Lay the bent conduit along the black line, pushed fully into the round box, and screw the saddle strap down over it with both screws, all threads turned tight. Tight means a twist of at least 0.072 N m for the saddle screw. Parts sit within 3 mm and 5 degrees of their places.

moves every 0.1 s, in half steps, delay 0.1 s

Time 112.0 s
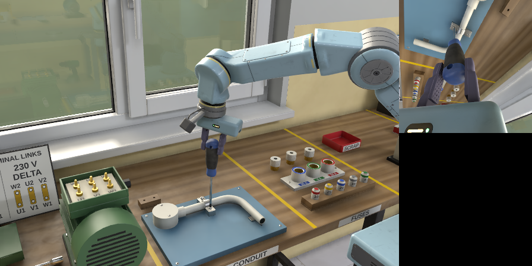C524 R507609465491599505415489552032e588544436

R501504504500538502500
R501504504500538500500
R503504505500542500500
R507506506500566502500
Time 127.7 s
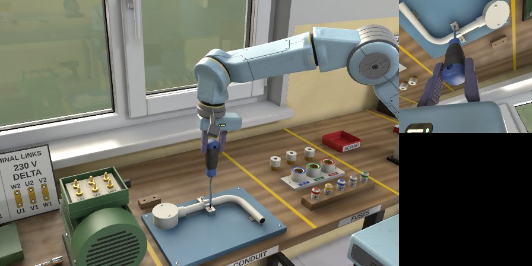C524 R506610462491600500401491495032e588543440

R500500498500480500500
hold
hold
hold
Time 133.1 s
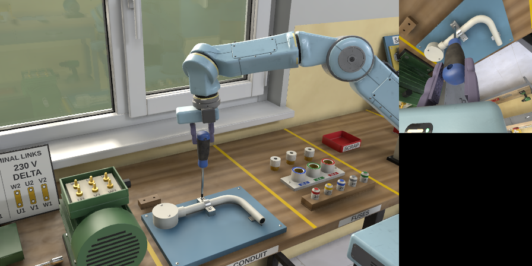C524 R509609472509600497597490480032e585550464

R495504487500604500500
R493504488500604500500
R488504489500604498500
R488504491500606498500
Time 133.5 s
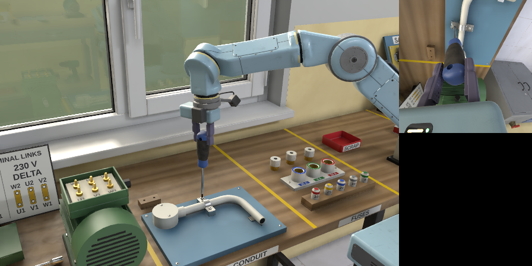C524 R508609470504600491556490417032e585549461

R487504493500606500500
R486504497498606500500
R484504500499604498500
R483504502499604498500
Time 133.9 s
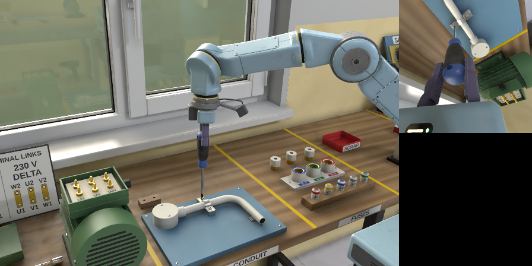C524 R505609469498600490491490401032e585548456

R485504505500606500500
R488504506500604500500
R489504510498606500500
R491504512498606500500e489510467
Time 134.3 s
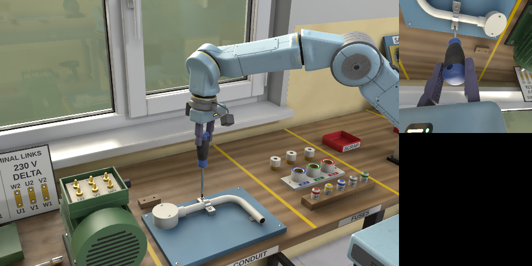C524 R502609470492600495424490436032e584548451

R493504513498608500500
R495504511500596500500
R498504510498568500500
R499504506498546500500
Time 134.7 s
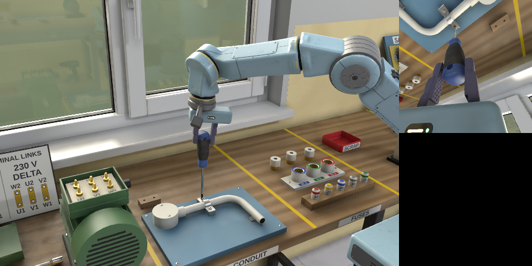C524 R501609473491600502401491507032e582550445

R499504504500538500500
R499504504500536500500
R501504506500536502500
R503504507498546501500
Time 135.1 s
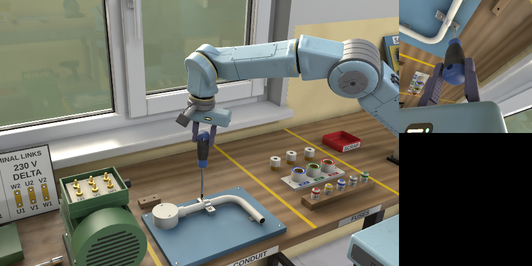C524 R501609474492600504406491534032e581551443

R504504509500576500500
R506504512500602500500
R510504511500614500500
R512504509500606502500
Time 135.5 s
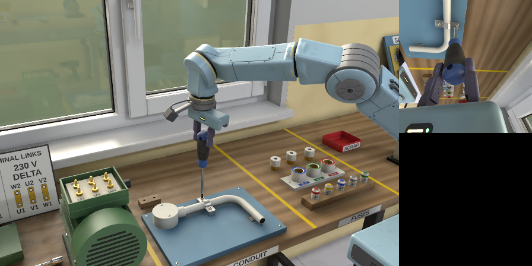C524 R502609477495600508440491580032e579554439

R509504504500576502500
R506504501500552500500
R504504501500542500500
R504504499502538500500
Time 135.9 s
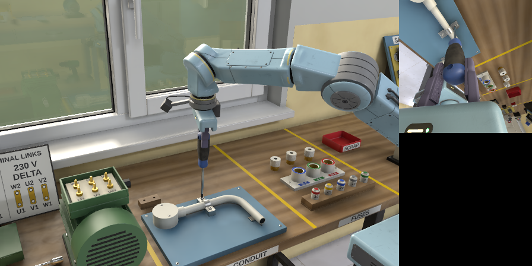C524 R504609478500600509489491599032e577556437

R504504499502538500500
R506504499500548500500
R511504498500576502500
R513504495500602500500e485526476
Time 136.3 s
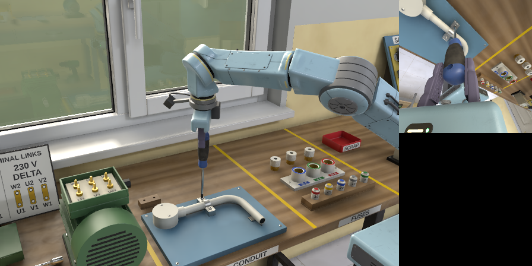C524 R506609478504600508533491594032e576558434

R512504491500612500500
R511502490500600500500
R506494493502560500500
R500486498502506499500e499506498
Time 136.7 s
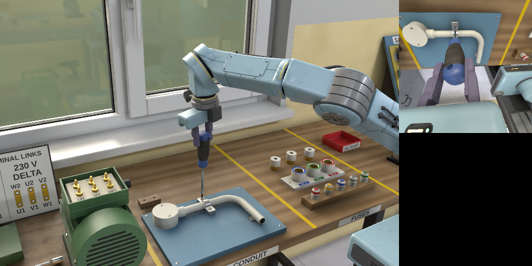C524 R509609476508600504583491556032e574563431

R494488507502446500500e504490507
R488496509500404500500e509480512
R486498509500388500500
R485498505500388500500
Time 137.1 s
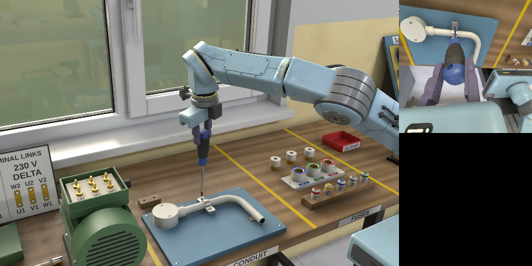C524 R506607477505599509539490591032e575559433

R485498501500388500500
R484498498500386500500
R485498494500386500500
R486500491500388500500
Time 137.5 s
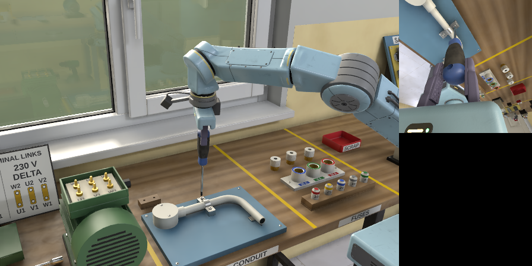C524 R503607477497599510466490594032e579554437

R488500489500386500500
R491498486500386498500
R495498485500392498500
R497500485500392500500
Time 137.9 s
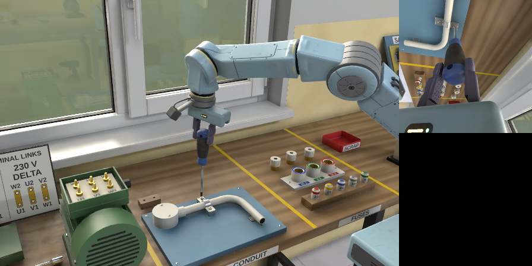C524 R501607474491600504407490536032e582550443

R501500486500392500500
R504500484500392500500
R508498485500394500500
R509500490502396500500
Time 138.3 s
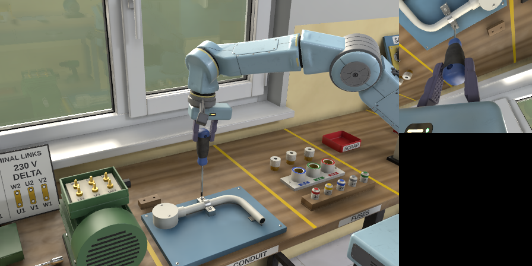C524 R501607471491599496410490458032e584548450

R512500491502396500500
R514500491500396500500e504500519
R515498495500396500500
R515500499500396500500
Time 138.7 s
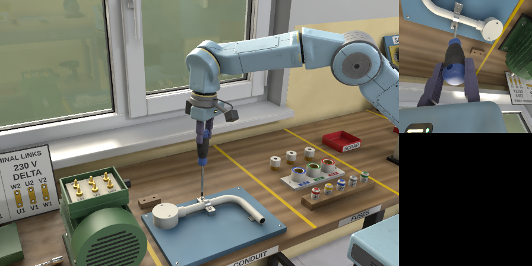C524 R504607469497599490476490404032e585548455

R514500501502398500500
R514500503502396500500
R513500505500396500500
R512500509500398500500
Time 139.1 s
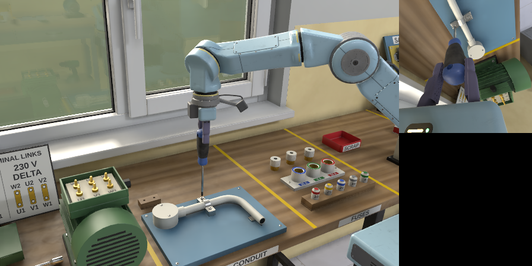C524 R507607469503600491542490410032e585548460

R510500511500398500500
R507500512502396500500
R505500515502396500500
R503498515500396500500
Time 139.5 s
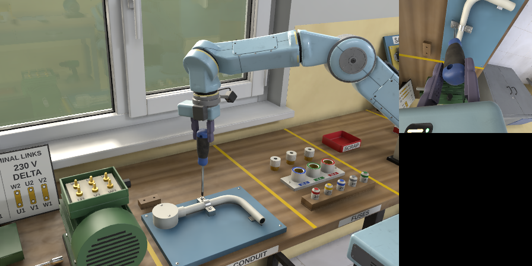C524 R509607472509600497596490475032e585550463

R500500516500396500500
R497500514500396500500
R493500513500396500500
R493500511500416500500
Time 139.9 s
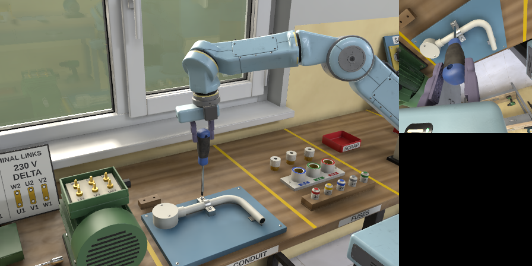C524 R509607475509600503591490541032e585551466

R497500505500458500500
hold
hold
R500500500
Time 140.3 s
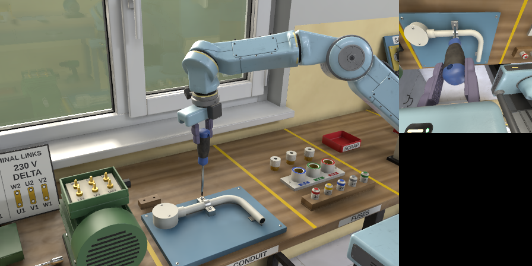C524 R508607476508600506575490565032e585551466

R500506500
R500516498500502500500
R503518497500526500500
R506508493500568500500
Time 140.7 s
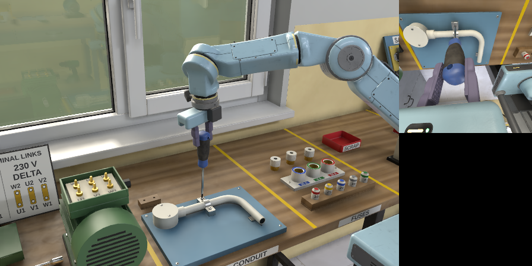C524 R508609475508600505580491559032e585551467

R507506489498596500500
R503506486500604500500
R501506486500604500500
R497506485500604500500
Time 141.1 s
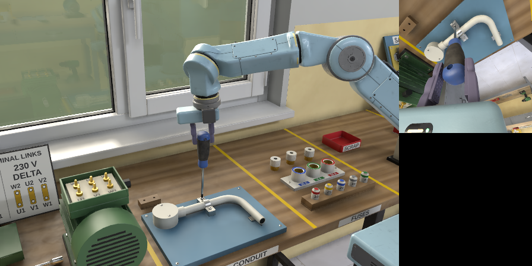C524 R509609473509600498599491489032e585550464

R495506487500604500500
R493506486500606500500e499494477
R491506488500606500500
R488506491500604498500
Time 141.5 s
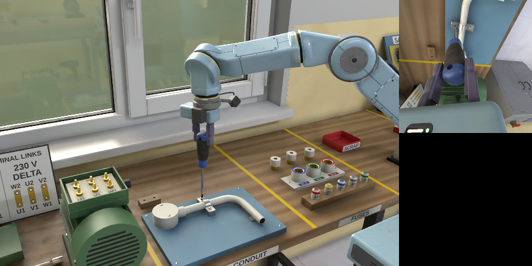C524 R508609470503600492555491417032e586548460

R487506493500604498500
R487506495500606498500
R486506497500606498500
R485506501498604500500
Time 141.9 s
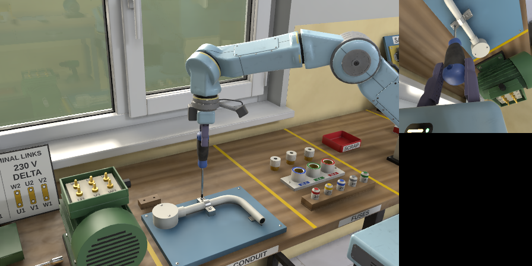C524 R505609469497600491490491401032e585548456

R485506505498604500500
R484506507499604498500
R486506507498604500500
R489506510498600500500
